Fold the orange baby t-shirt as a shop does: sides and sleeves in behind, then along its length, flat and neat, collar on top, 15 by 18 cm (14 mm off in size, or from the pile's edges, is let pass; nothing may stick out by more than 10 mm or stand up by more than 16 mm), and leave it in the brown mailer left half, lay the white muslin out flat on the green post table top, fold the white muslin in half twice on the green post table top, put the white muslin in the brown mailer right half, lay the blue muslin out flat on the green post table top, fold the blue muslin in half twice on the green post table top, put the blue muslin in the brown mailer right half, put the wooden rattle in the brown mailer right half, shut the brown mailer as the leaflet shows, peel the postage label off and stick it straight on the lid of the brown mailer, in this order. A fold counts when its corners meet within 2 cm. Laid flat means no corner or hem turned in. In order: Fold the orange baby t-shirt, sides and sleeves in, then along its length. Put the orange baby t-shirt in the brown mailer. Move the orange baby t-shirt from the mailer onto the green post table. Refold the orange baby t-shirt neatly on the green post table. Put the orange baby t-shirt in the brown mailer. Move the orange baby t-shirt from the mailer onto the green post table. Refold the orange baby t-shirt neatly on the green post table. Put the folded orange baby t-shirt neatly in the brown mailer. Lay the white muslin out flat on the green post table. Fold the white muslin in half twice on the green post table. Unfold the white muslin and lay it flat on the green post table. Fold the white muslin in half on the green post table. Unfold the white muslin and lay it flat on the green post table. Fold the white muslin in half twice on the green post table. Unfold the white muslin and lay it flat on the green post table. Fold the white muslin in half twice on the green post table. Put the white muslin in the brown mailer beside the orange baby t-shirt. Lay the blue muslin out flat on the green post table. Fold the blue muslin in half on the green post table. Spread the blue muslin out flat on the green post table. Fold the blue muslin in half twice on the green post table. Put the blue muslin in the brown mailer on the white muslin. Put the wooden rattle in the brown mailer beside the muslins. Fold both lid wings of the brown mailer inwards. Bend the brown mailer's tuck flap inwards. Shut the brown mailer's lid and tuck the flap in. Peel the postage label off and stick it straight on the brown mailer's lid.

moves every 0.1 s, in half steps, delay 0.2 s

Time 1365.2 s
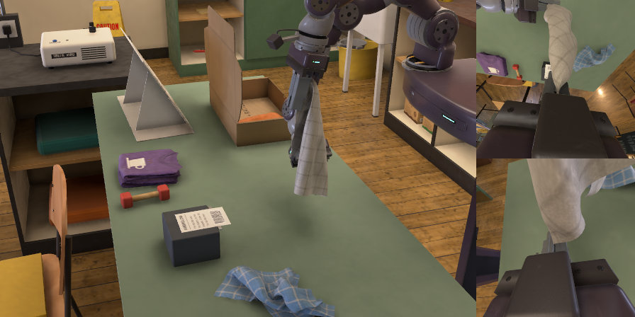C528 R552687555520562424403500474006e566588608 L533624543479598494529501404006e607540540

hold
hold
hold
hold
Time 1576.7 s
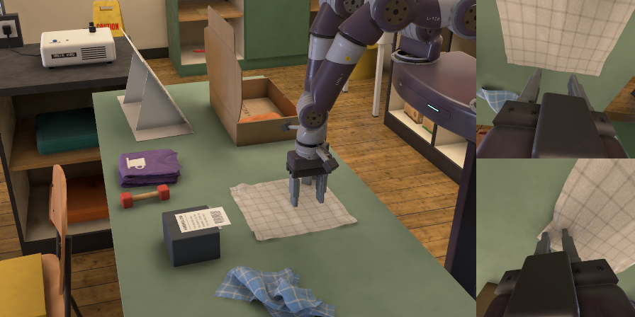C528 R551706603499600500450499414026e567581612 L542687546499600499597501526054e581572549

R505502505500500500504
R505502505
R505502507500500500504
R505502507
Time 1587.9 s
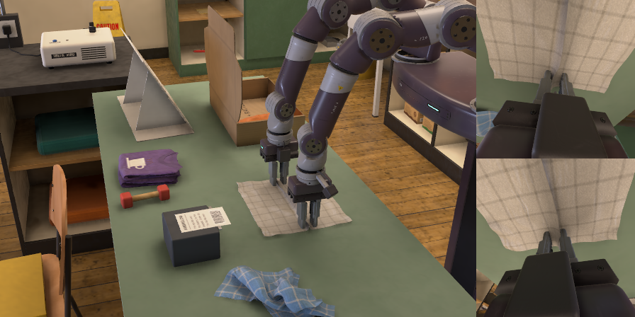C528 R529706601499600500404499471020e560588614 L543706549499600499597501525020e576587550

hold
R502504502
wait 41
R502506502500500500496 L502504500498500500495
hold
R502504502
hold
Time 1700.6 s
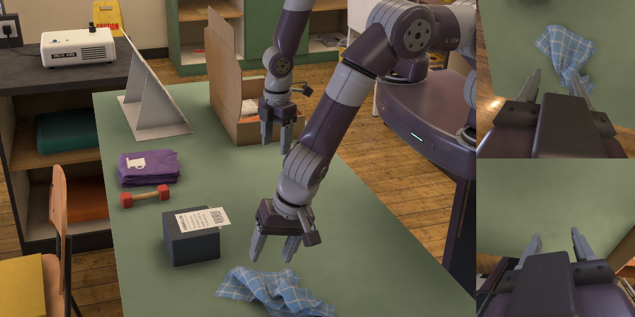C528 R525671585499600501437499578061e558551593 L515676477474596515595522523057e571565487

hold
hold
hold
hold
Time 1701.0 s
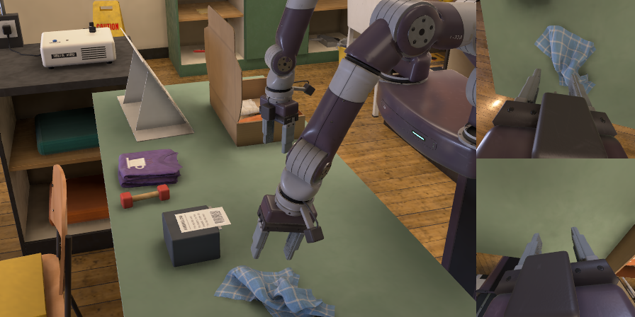C528 R526671586499600500437499578061e557551593 L517675479474595514595522523057e570566487

hold
hold
hold
hold
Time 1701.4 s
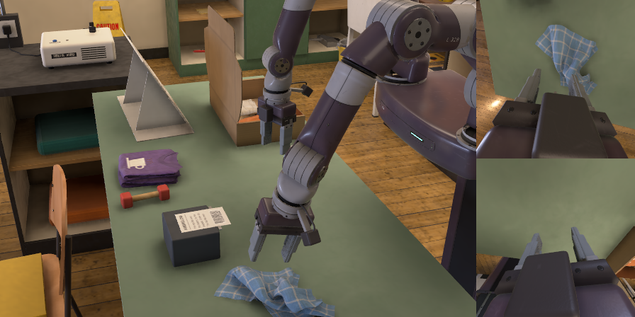C528 R526671586499600500437499578061e557551593 L516675478474596515595522523057e570566487

R501502486500496500497 L506500499
R502504469500492500500 L513500495500500498497
R506506454500488500500 L521502494499500496500
R508510444500486500496 L527502493499500494500
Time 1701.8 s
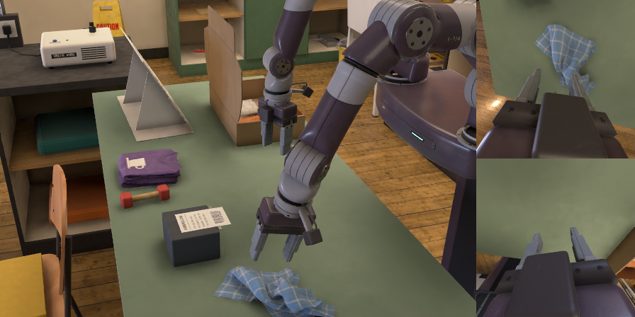C528 R526671582499600501435499576058e557552590 L517675478475596514595522523054e571566486

R508512435500484500500 L531504492501500494500
R507512428498482500500 L533504492501500494500
R506512426498480500500 L533504492499500494500
R506512426498480500495 L533502492499500494500
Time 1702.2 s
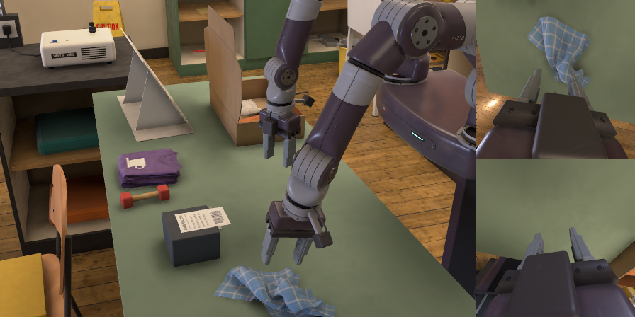C528 R527674568499600501426498567054e557555581 L524677476479597515596517523054e572565485

R506514426498482500500 L533502492499500494500
R506514426498482500497 L535504491499500494500
R506512426498480500500 L533504492499500494500
R506512426498480500497 L533504492499500494497
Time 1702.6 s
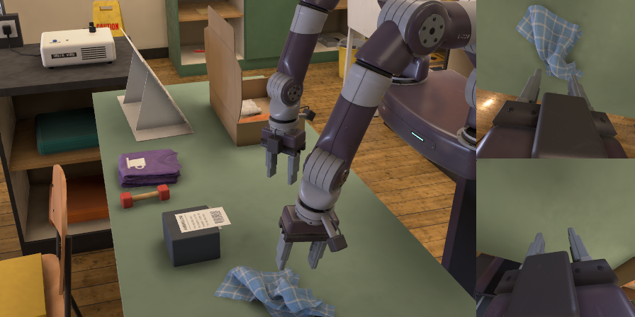C528 R528677551499600501417498556046e558560571 L531678473483598514596514523054e574564483

R506514426498482500500 L533504492499500494500
R506514426498482500500 L533504492499500494500
R506512426498480500500 L533504494500500492500
R506512426498480500495 L533502494500498492500
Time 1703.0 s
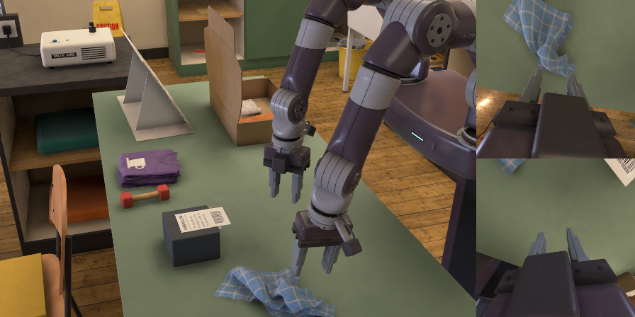C528 R529681534499600501410498543043e559566561 L538679471487598513597510523051e576563482

R506514426498480500500 L533502492499498494500
R507514428498482500500 L533504492499500494500
R505510432498484500500 L529504494499500494500
R505510440498484500496 L528502495499500494500
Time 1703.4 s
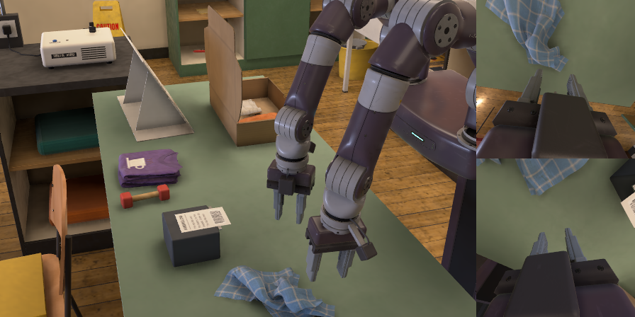C528 R530684517499600501404498529038e561574551 L545680469492599513597505523051e578563479

R505508452498486500500 L522500496
R504506465498490500500 L516500499499500496500
R501502482 L510500500
hold
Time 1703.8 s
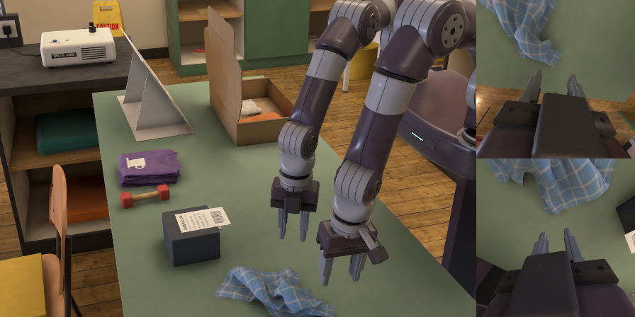C528 R531686506499600501402498519034e562580546 L549681467495599513597502524051e579563478

hold
R503498504500500500500
hold
hold
R500504498500502500500
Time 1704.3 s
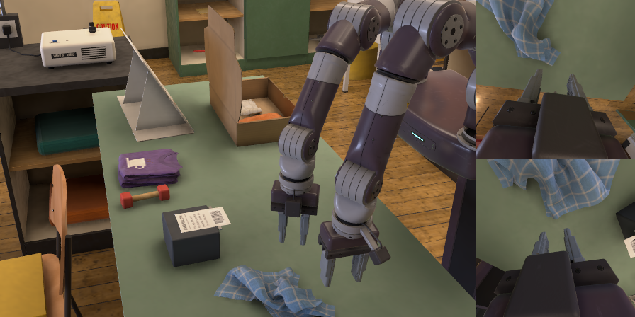C528 R531686505499600501402499519034e562581545 L550681467496599513597501523051e579563478

R497514493500504500504
R495520487500506500500
R495524483498508500503
R495530483498508500500
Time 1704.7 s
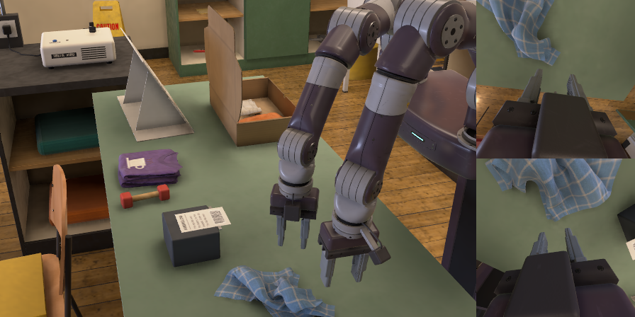C528 R530689503499600501402499522038e562585544 L550681467496599513597501523051e579563478

R495534483498508502500
R496536489498508502500
R497538494498506500500
R496536501
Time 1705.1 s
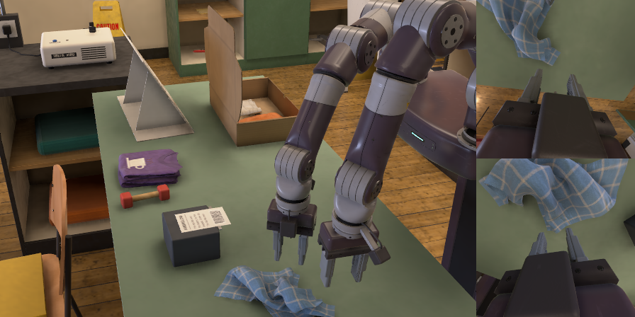C528 R529697500499600501404498528041e561594542 L550681467496599513597501523051e579563478

R497532505500500500497
R499524504
R498518502
hold
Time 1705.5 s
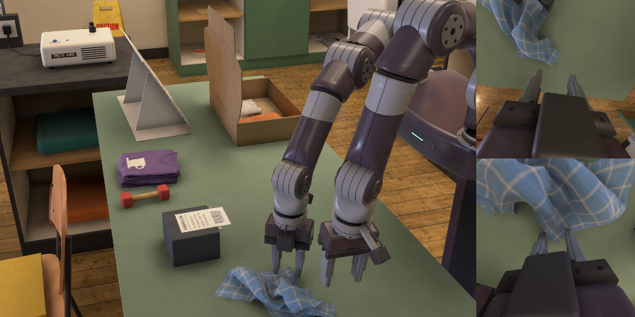C528 R528704500499600501404499529038e560602541 L550681467496599513597501523051e579563478

R501502504
hold
hold
R502498502
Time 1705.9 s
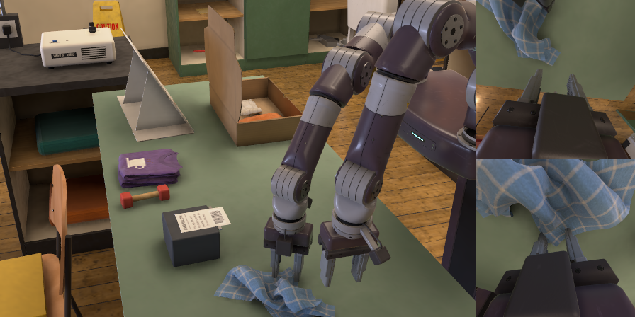C528 R528706500499600501404499529038e560603542 L550681467496599513597501523051e579563478

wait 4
R502500502
R502502502
R502504502
R503506504
hold
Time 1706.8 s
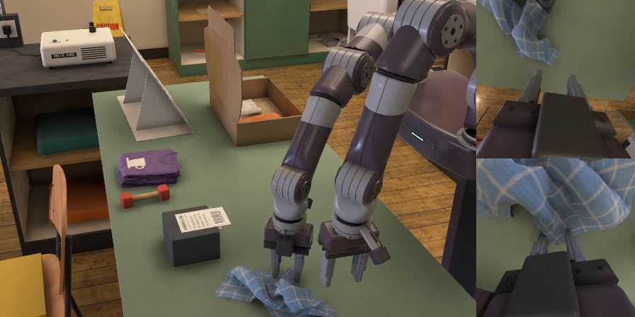C528 R528706499499600501404499529038e560604541 L550681467496599513597501523051e579563478

R503504504500500500496 L500498502
R505504503
R505504503500500502496
R507504503
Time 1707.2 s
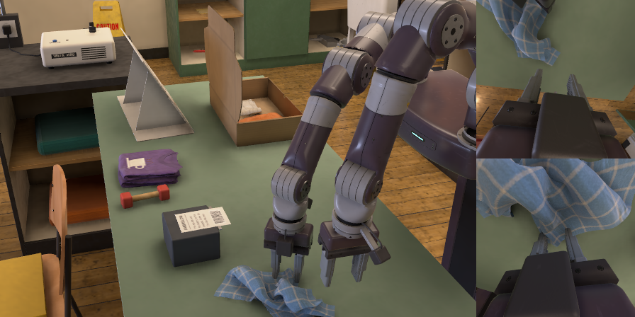C528 R528706499499600500404499529034e560603542 L550681467496599513597501523051e579563478

R507504503502500500496
R507504503
R507504503500500500496
R509504502
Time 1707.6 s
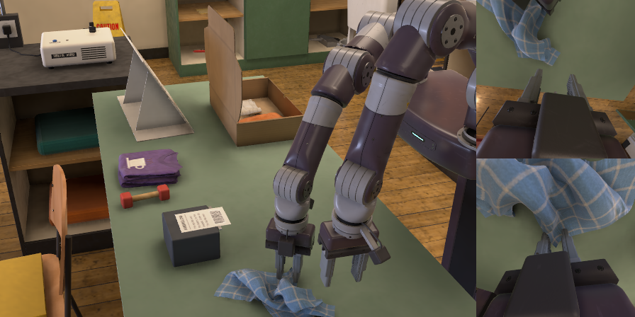C528 R529706499499600500404499529025e560603541 L550681467496599513597501523051e579563478

R507504503500500502496
R507504503
R507506503502502500496
R507504503
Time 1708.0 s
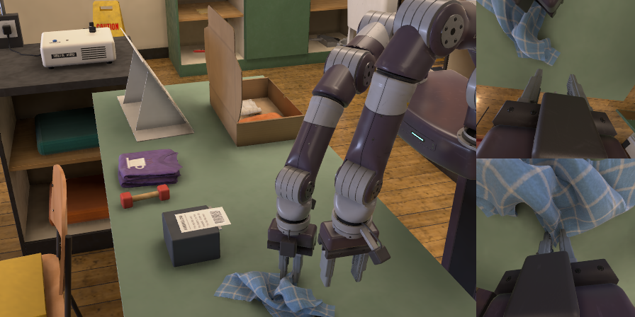C528 R530706499498600500404498529017e561603541 L550681467496599513597501523051e579563478

R507504503500500500496
R509504502
R509504502500500500495
R509504502500500500495
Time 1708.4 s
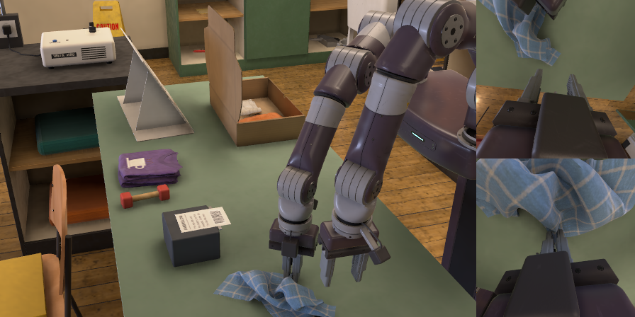C528 R530706498498600500404498529009e562602541 L550681467496599513597501523051e579563478

R509504502
R509504502
hold
hold
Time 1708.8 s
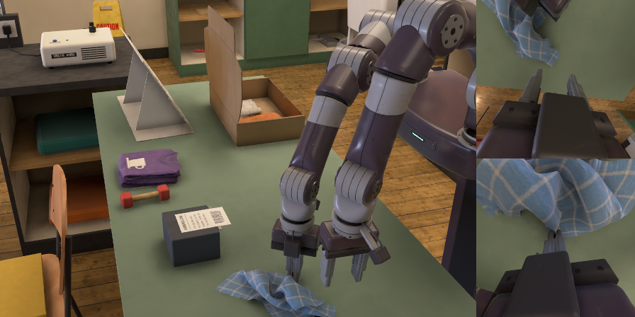C528 R532706498498600500404498529002e562602540 L550681467496599513597501523051e579563478

R503506504
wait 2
R503504506 L500498502496496501500
R503502507502498500500 L500498502492492500497
R502498512502496500500 L501500504489488498500
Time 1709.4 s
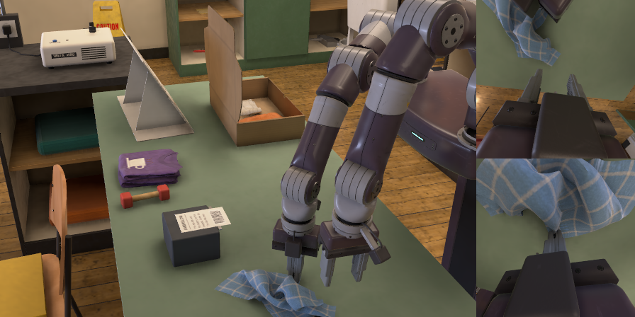C528 R532706498498600500404498529002e562602540 L550681467496599512597501524051e579563479

R503494514500496500500 L501500504487484496500
R502490512500496500500 L501500504485482495500
R502488512500496500500 L501500504483480495500
R501490514500496500500 L498500502483478495500
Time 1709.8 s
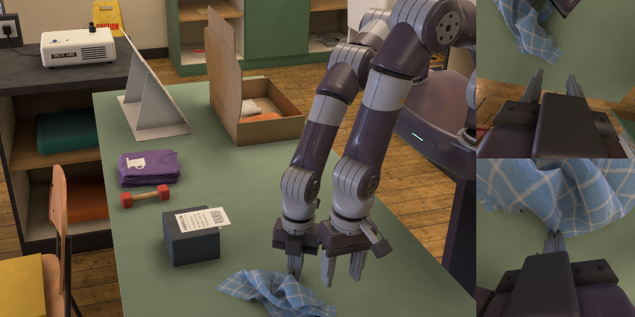C528 R532706500498600500404498527002e562600541 L550681467497600503594502534048e577561482

R501490514500496500500 L500500502485476495500
R501490516500492500500 L500500502491474498500
R501490518500490500500 L499502504498472500500
R502494520500490500500 L497504505500472502500
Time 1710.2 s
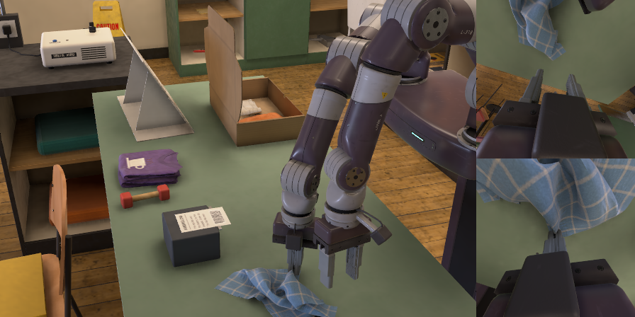C528 R532704502498600500403498523002e562596542 L549682468501600492587503549048e575562486

R500494520500488500500 L497508505503472504497
R500494522502488500500 L496508503503472504500
R501494524502490500500 L496508503502472502500
R501494524500490500500 L497510505502472502500
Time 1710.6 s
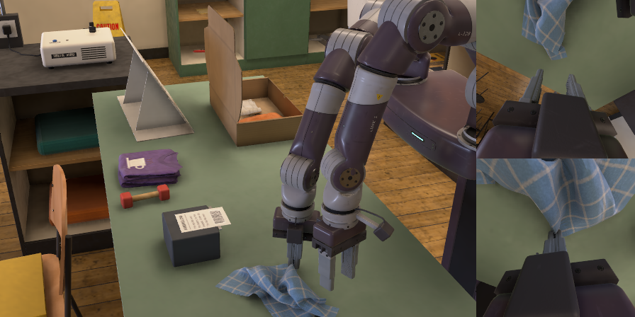C528 R532702506498600500401498515002e561593544 L548684468501600493574504567045e574564485

R501494526500488498500 L494510503503472504500
R501494526500488498500 L494510503503472504500
R501494526500490500500 L494510503502472502500
R501494526500490500500 L496510503502474502500
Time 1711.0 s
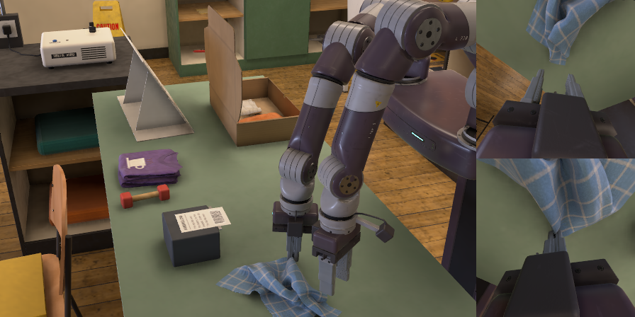C528 R532702512499600500400499506002e560589546 L547686468500600496557503582045e573566484

R501494526500490500500 L494510503503474504500
R501494524502490500500 L496510503503474504500
R500496520502490500500 L496508503502478502500
R501496516500492500500 L496506503502482502500
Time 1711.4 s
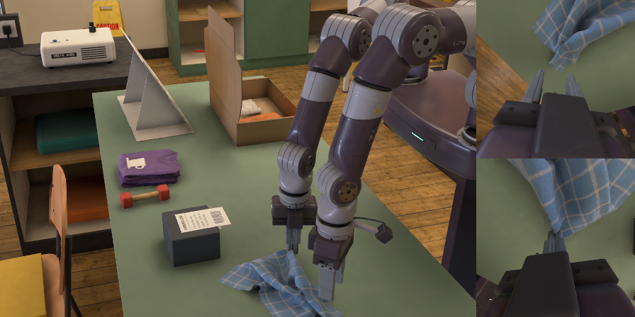C528 R532701517499600500400499498002e559587548 L545689468500600498539502592045e572569483

R500496512 L499502504500486502500
R501498508500498500500 L501500504
hold
L500498502500500500500
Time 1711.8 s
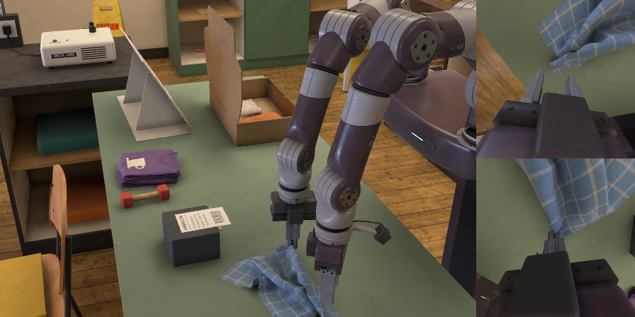C528 R531700520499600500400499493002e558585549 L545690469499600499527501596045e571570483

R500498502
L502498502
L502498502500506500500
L502500502500512500500
